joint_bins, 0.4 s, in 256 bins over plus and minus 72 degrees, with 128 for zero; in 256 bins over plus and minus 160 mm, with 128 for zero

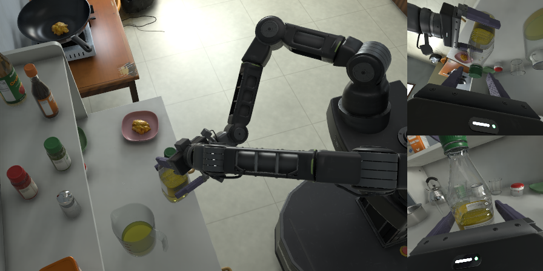R joints 48 72 42 104 -31 -43 130, 717 -139 854, 94 28 -18, 28 -96 0, 108. L joints -10 56 17 63 2 38 -52, 698 -141 1000, 31 -65 -70, 90 44 0, 66. Torso joints 548. Camera 801 536 2048, -16 -55 -82, -95 31 -1

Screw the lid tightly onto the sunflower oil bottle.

128 128 128 128 128 128 128 251 129 126 128 130 128 128 128 154 128
